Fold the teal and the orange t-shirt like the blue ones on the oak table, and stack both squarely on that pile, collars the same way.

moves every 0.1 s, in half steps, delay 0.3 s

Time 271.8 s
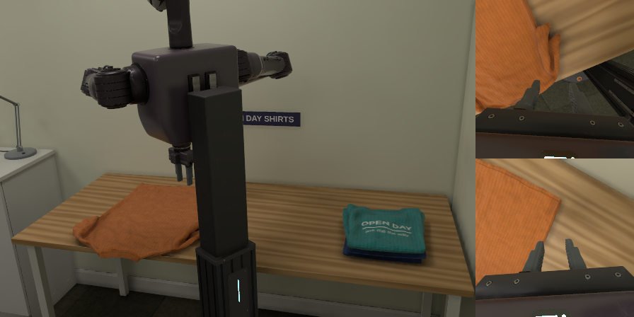C519 R473666765498598522598497522036e538570723 L445666667500600500571500429049e378568657

R499482543508534502500 L521484522
R500484539506532502500 L520484518500498500500
R499484535504528501500 L517488515
R499488527504522501500 L511490511
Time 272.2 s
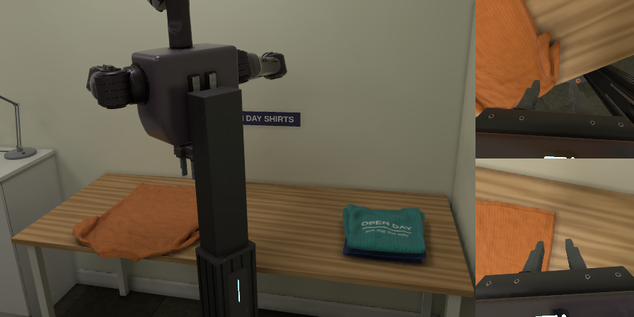C519 R473662776503596526600498494036e534571726 L449662673500600500571500430049e382566659

R500490516504516501500 L508492508502498499500
R500494506
R500496500 L501498498500500500500
hold
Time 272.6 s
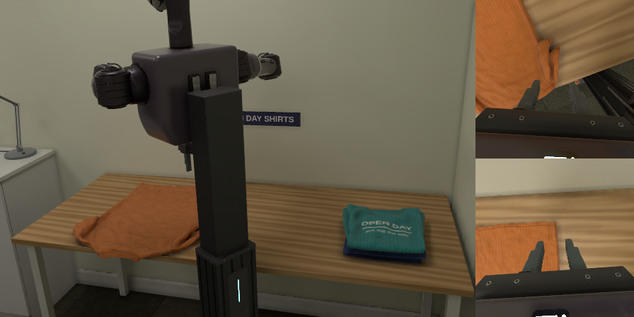C519 R473660783508596528597500475036e529572728 L453660677500600499572500431049e386565661

hold
hold
hold
R499496496 L497498495
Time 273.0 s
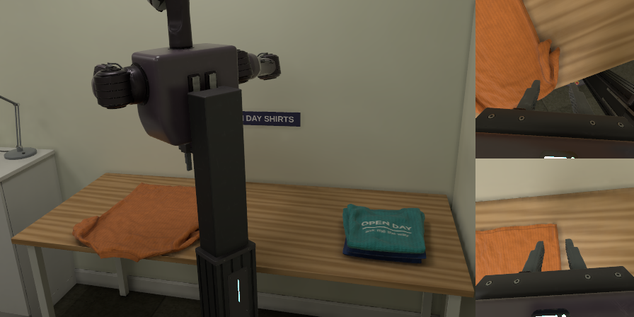C519 R472659784508596528596500473036e528572729 L453660677500600500572500431049e386565661

hold
R499496496
hold
hold
L501500496
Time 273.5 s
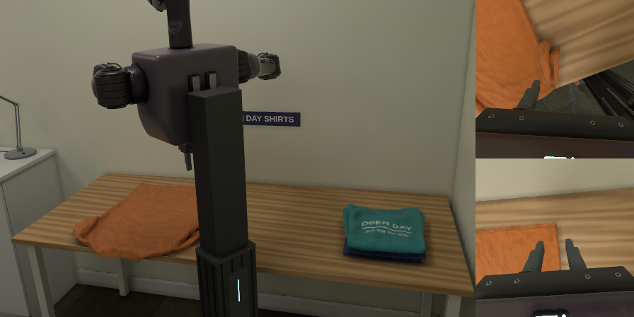C519 R472659784508596528596500473036e528572729 L453660677500600500573500431049e386565661

R501502496 L501504496
R501512496e493510502 L499514496e502514501
R499524496e493522504 L499524496e500526500
R499532498e495536503 L499532498e500536500
R499538498e495544503 L501540498e502542501
R501548496e493546502 L501548498e502546501
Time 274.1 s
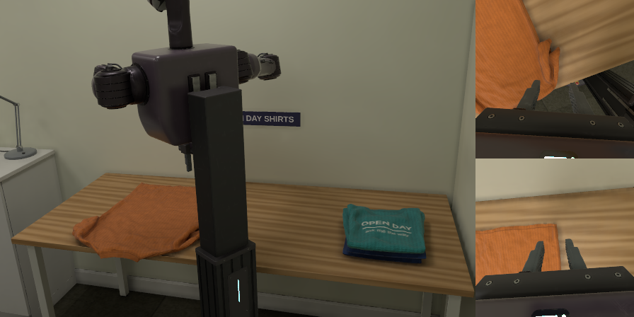C519 R473661784508596528596500473036e528572729 L453661677500600500572500431049e386566661

R501548498e493548502 L499550496e502548501
R501544496e496548501 L499546496e500546500
R499540496e496544501 L499542496e500542500
R499536496e495540503 L499536498e502538501
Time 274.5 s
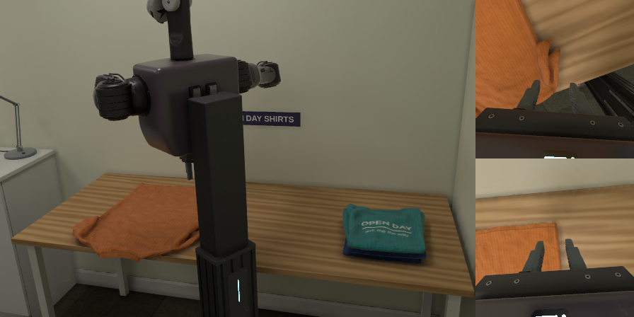C519 R472670784508596528596500473036e528581729 L453671677500600500572500431049e386576661

R499536498e495542503 L501538498e502540501
R501538498e496544501 L501540498e502542501
R501536498e496540501 L501538498e500540500
R499534496e495536503 L499534498e500536500
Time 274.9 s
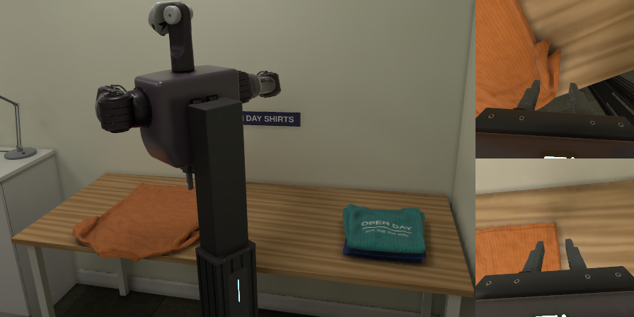C519 R472680784508596528596500473036e528591729 L453681677500600500572500431049e386585661

R499536496e495542503 L499538496e500538500
R501538498e496546501 L499540496e500542500
R501536496e496542501 L501538498e500540500
R499536496e495538503 L501536498e502538501
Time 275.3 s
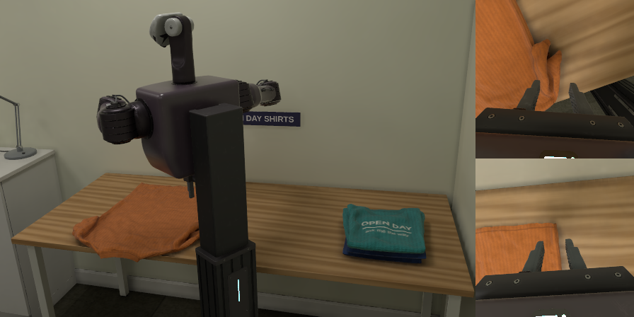C519 R472689784508596528596500473036e528599729 L453689677500600500572500431049e387594661

R501540496e495542503 L501540496e502540501
R501540498e496546501 L499542496e500544500
R501534498e496542501 L499536498e500540500
R499532498e495538503 L499534498e500536500
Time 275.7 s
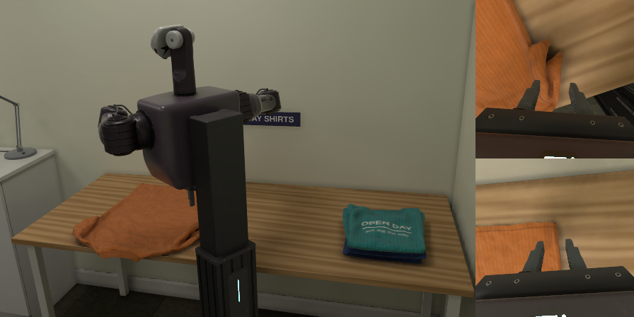C519 R472699784508596528596500473036e528611729 L453700677500600500573500431049e387605661

R499538496e495542503 L499538498e500540500
R499536496e496544501 L501538498e500542500
R501530498e498538501 L501530498e500536500
R501520498e498530501 L501520496e500528500
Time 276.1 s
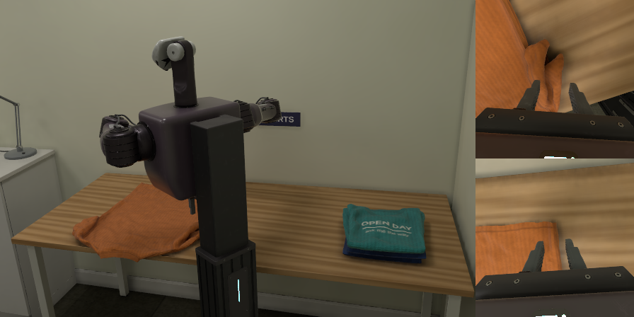C519 R472707784508596528596500473036e528617729 L453707677500600500573500431049e386612661

R501508498e498518501 L499512496
L499504498
hold
hold
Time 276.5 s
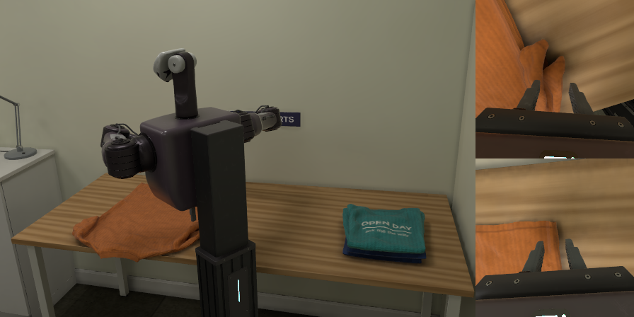C519 R472714784508596528596500474036e528625729 L453714677500600500573500431049e386620661

hold
hold
R499506498 L501506496
R498514499 L501514496502500501497
R498524501 L501524496
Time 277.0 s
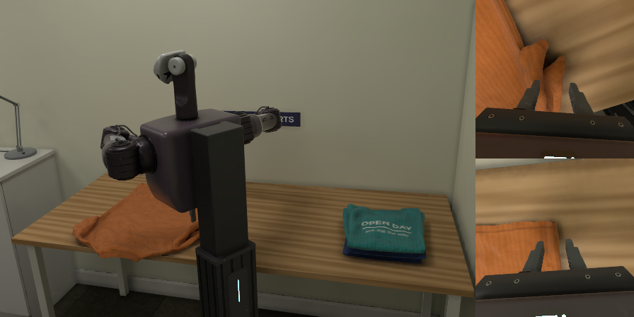C519 R472714784508596528596500473036e528626729 L453715677500600500573500431049e386620661

R497530503 L503530495
R495536503 L503536495500500500497
R497540503 L503538495
R498536501 L502536494
